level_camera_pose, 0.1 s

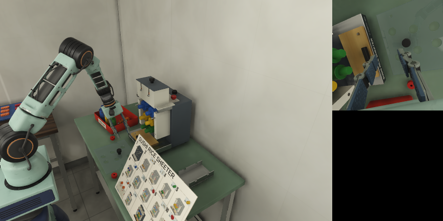R -252 702 1035, 27 96 -2, -83 22 -51, 50. Base. Camera 841, 0 48 88, 100 0 0
R437676509527596498417522449050 B500500500

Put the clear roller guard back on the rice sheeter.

R434682505513599498416510447050
